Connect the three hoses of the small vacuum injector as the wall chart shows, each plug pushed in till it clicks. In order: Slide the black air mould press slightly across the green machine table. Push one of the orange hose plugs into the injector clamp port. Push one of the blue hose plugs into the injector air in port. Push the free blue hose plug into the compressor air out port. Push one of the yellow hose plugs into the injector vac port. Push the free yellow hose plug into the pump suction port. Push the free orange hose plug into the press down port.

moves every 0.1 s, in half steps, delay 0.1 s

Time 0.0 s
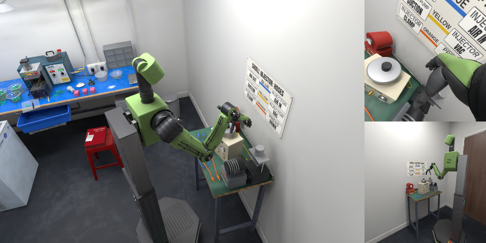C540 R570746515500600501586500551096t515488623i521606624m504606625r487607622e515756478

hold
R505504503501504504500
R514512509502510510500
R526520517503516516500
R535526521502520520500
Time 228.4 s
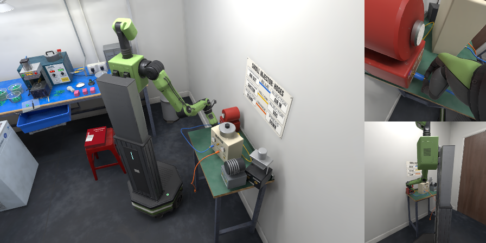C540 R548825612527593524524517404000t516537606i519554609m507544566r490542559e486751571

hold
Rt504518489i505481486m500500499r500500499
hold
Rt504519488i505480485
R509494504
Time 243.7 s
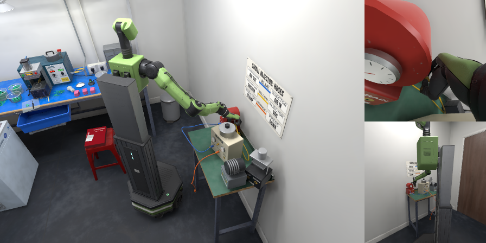C540 R582804583519593467598483509002t518535605i519558608m506545563r490543556e504728548

R507404513496514480500
R504404511499518478500
R504404511503522477500
R502408510509524474500
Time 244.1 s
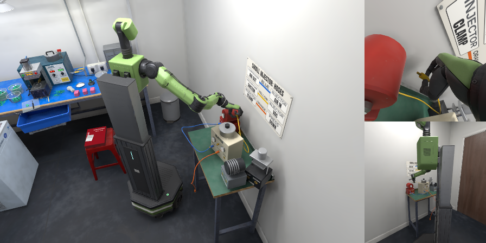C540 R584784586529588463595469501002t518535605i519558608m506545563r490543556e511717545

R500416510511522473500
R499434506510518478500
R499452504509514484500t502521489i505477483
R498474502506508491500
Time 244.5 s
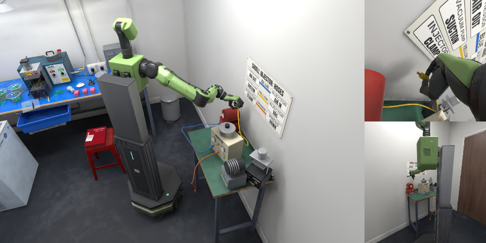C540 R585766588539585464587453483002t518535605i519558608m506545563r490543556e516709546

R500490500
hold
hold
hold
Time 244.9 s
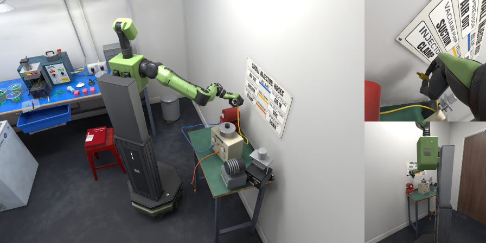C540 R585763588541584465584450479002t518535605i519557608m506545563r490543556e516708546

hold
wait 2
R501480504503504493500
R502460510507506486500
R503436516512510479500
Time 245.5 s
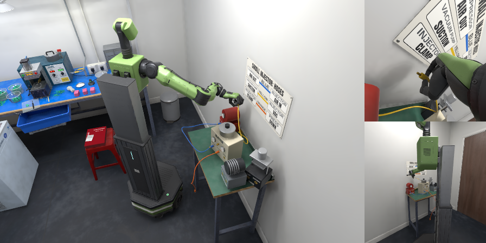C540 R585760589543583465582448477002t518534605i519557608m506545563r490543556e517707546

R504420518517512472500
R503410522518512470500
R500406527520510469500
R497404533520504469500
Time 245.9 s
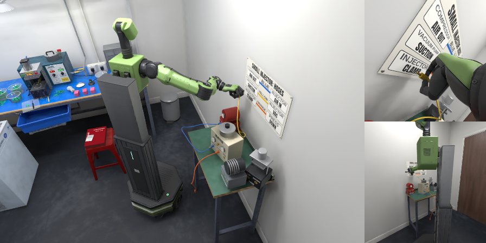C540 R586743593557577471568436463002t518534605i519557608m506545563r490543556e520700548

R497404542519498472500
R497406552519492475500
R496410558518488480500
R494410559519486482500
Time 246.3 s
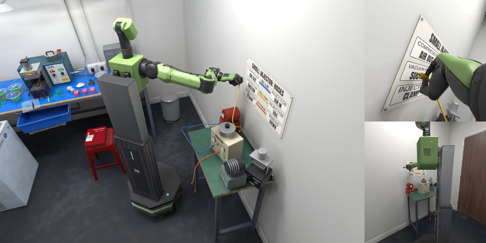C540 R586723604572568485556431455002t518534605i519557608m506545563r490543556e524690552

R493408555521486483500i505477482
R492404549521488483500
R493400542521488483500
R493396534521490481500
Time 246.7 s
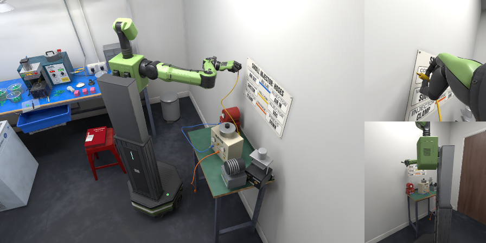C540 R585702615580560502552432449002t518534606i519557608m506545563r490543556e526683554

R495394524521494481500
R499394513518496480500
R501392504518500480500
R501392494516502480500
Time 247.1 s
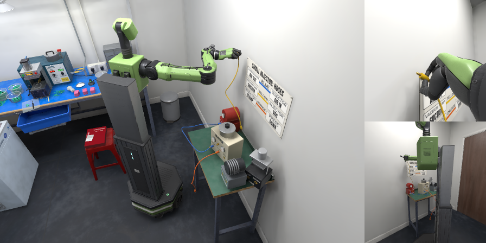C540 R585679620587547513545433441002t518534606i519557608m506545563r490543556e526676555

R501394485516504480500
R501394477516506480500
R500396471517506482500
R497398466517508482500
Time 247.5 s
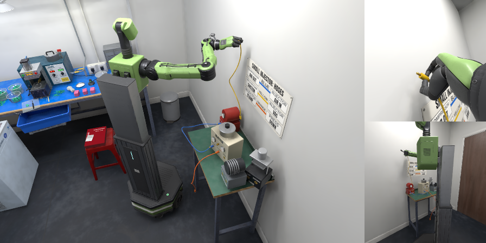C540 R585656616593533515534436431002t518534606i519557608m506545563r490543556e526669554

R494398462514508481500
R490398463512506479500
R487398466512504479500
R484396473508498478500
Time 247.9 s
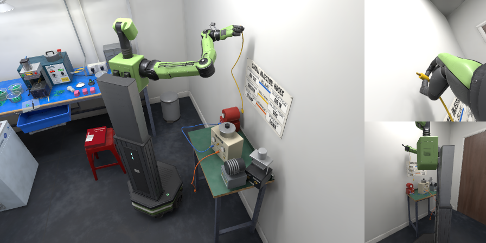C540 R584633608597519514522440423002t518534606i519557608m506545563r490543556e523661551

R481394479505494476500
R478394484503492475500
R477400488499490476500
R480420494498492482500
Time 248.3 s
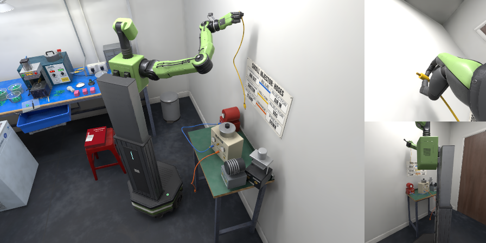C540 R580610604598502518516439422002t518534606i519557608m506545563r490543556e519653547

R485446497497494486500
R492472500t502521489i505477481
hold
hold
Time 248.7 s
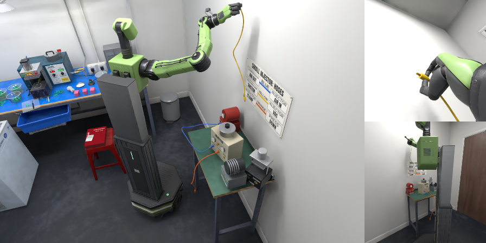C540 R578600603597495522514437423002t518534606i519557608m506545563r490543556e516648545

R500500502
hold
hold
hold
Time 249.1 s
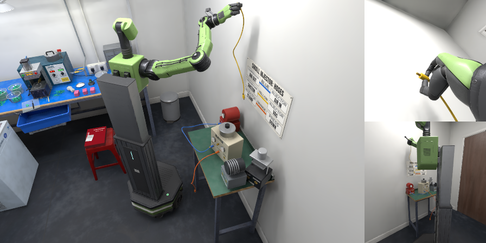C540 R578601603597494522514437423002t518534606i519557608m506545563r490543556e516648545

hold
hold
hold
hold
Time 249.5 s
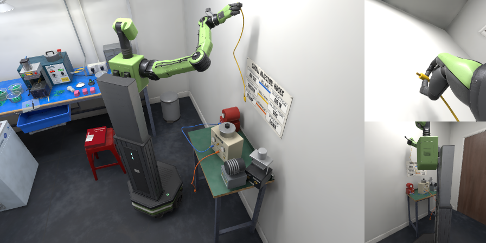C540 R578601603597494522514437423002t518534606i519557608m506545563r490543556e516648545

hold
R498498502
hold
hold
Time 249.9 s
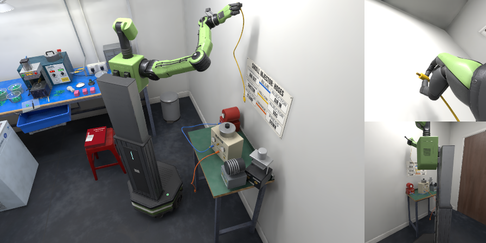C540 R578600603597494522514437423002t518534606i519557608m506545563r490543556e516648545

hold
hold
hold
R498500500
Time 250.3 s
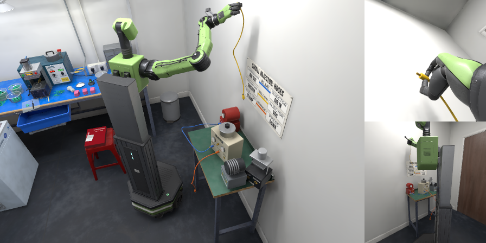C540 R578600603597494522514437423002t518534606i519557608m506545563r490543556e516647545

hold
hold
hold
hold
